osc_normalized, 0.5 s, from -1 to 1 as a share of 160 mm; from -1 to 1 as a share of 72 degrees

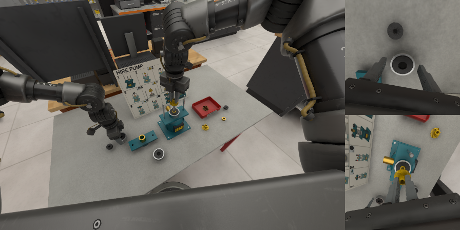R 502 -58 228, 0 0 -100, -60 -80 0, 14. L 447 245 33, 0 1 -100, 97 26 0, 74. Base. Head -6 53. Camera 124 -8 606, 60 -7 -79, -11 -99 0

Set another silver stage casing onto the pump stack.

[0.001, 0.000, -0.046, 0.000, 0.000, 0.000, 0.88, -0.004, 0.002, -0.068, 0.000, 0.000, 0.000, -0.34, 0.000, 0.000, 0.000, 0.000, 0.000]
